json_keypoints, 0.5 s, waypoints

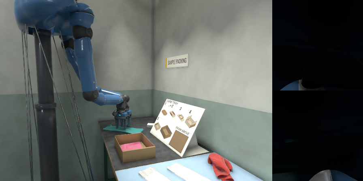R 399 -61 38, 1 0 -100, 62 -78 0, 61. L 469 -3 37, -1 0 -100, -62 78 0, 59. Base. Camera -177 -1208 462, 53 84 -10, 85 -53 -1
{"right": {"points": [398.6, -61.6, 157.6, 374.2, -29.7, 37.5, 424.6, -92.8, 37.7]}, "left": {"points": [470.0, -3.3, 156.7, 444.8, 27.4, 36.8, 493.8, -34.1, 36.6]}, "base": [0.0, 0.0, 0.000]}

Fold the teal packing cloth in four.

{"right": {"points": [400.7, -60.5, 148.0, 375.5, -28.9, 28.1, 425.3, -91.2, 27.8]}, "left": {"points": [468.7, -4.6, 147.0, 443.9, 25.9, 27.0, 493.4, -35.2, 26.9]}}
